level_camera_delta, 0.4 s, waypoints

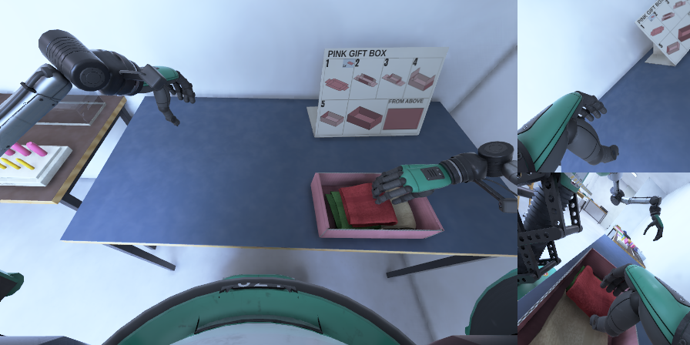R 358 488 240, -34 94 -2, -94 -34 -6, 51, tips 15 14 124, 21 80 125, 4 80 125, -13 79 122, -28 81 109. L -189 312 402, 10 98 14, -30 17 -94, 60, tips 15 -10 124, 21 -84 126, 4 -84 125, -13 -85 122, -28 -87 109. Base. Head 0 52. Camera 568, 0 83 56, 100 0 0

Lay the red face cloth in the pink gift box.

R508466501501504495499t500500500i500500500m500499500r499500500l500501500 L500500500500500500501t500500501i500500500m499500500r500501500l500500500 B500500500
